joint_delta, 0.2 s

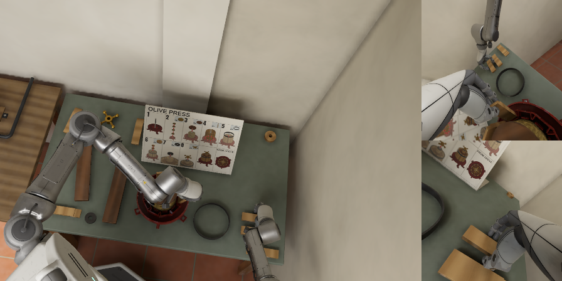R joints 58 60 -90 84 60 -20 31, 718 -345 18, 0 0 -100, 90 44 0, 48, tips 13 19 134, 25 83 135, 7 83 135, -11 44 71. L joints 84 35 -84 117 59 -65 42, 557 -61 217, 5 25 -97, -49 85 19, 5, tips 16 -36 134, 25 -57 136, 7 -58 135, -11 -47 60. Torso joints 761. Base. Camera 110 -270 1769, 41 16 -90, 56 -82 11

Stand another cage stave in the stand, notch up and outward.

Rt500500500m500500500r500500500 L499494501496499500502495t497485495i498510496m499505498r500500500
